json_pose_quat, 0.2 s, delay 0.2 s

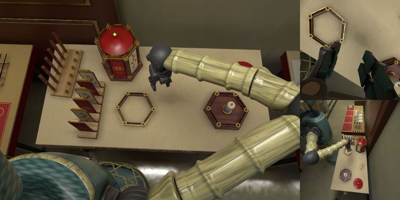R 586 -204 288, 1 -1 -100, 49 -87 1, 50. Base. Camera 156 -255 1252, 33 8 -94, 19 -98 -1
{"arm": {"position": [0.586, -0.204, 0.288], "rotation": [0.004, 0.967, 0.255, 0.003], "gripper": 0.050}, "base": [0.000, 0.000, 0.000]}

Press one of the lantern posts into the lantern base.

{"arm": {"position": [0.578, -0.087, 0.287], "rotation": [-0.001, 0.977, 0.212, 0.007]}}
